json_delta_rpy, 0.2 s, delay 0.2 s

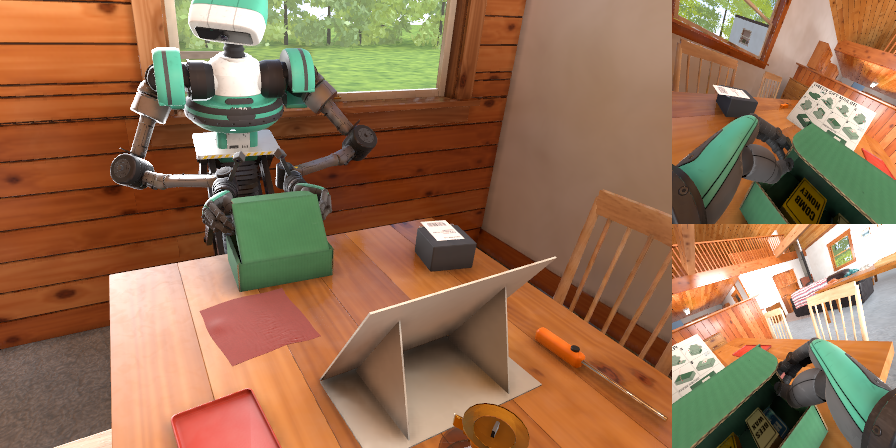R 574 -102 114, 86 35 -38, 45 -87 21, 2, tips 15 39 124, 24 59 127, 6 52 125, -10 43 56, -22 42 51. L 571 103 114, 87 -33 -37, -43 -88 -20, 2, tips 15 -39 124, 25 -59 127, 6 -53 125, -10 -43 56, -22 -41 51. Base. Camera 1580 -226 607, -84 33 -44, 35 94 4

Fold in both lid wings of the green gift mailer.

{"right": {"position": {"x": 0.0, "y": -2.2, "z": -0.8}, "rotation": {"roll": 0.2, "pitch": 0.0, "yaw": -0.5}, "grip": 0.00}, "left": {"position": {"x": -0.3, "y": 1.9, "z": -0.5}, "rotation": {"roll": -0.3, "pitch": 0.2, "yaw": 0.7}, "grip": 0.00}}
